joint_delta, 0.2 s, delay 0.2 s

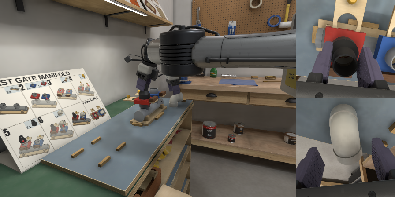R joints 78 52 -80 95 86 -101 17, 524 -321 991, -16 -7 -98, 45 -89 -1, 72. L joints 90 0 -86 67 71 -83 61, 628 -93 1061, 35 -5 -94, -12 -99 1, 38. Torso joints 343. Base. Camera 362 601 1205, 32 -91 -27, -95 -32 -4

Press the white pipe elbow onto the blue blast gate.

R460491488484466541489460 L501501501501501498500512 B500500500
